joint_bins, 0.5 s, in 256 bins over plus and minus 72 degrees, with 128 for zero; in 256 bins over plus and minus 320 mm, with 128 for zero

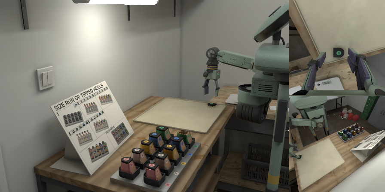R joints 106 107 -76 99 -70 101 -75, 513 -388 947, 0 1 -100, 95 -31 -1, 64. Torso joints 581. Base. Camera 82 1337 1451, 44 -85 -29, -89 -46 -2

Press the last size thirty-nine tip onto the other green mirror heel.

128 124 123 127 123 124 126 137 128 128 128 128
